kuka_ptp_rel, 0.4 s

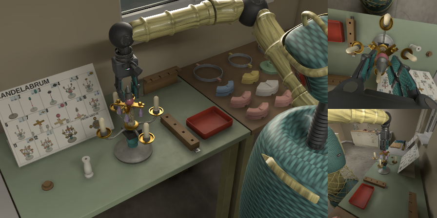R joints 118 22 77 94 -64 -87 -91, 714 51 292, 0 -1 -100, 35 94 -1, 40. Torso joints 520. Camera -168 734 1062, 57 -56 -61, -71 -71 -1

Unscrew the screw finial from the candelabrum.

PTP_REL {A1 5.19, A2 -1.31, A3 -6.83, A4 0.04, A5 4.90, A6 4.71, A7 42.50}
SET_torso({t1 -0.9})
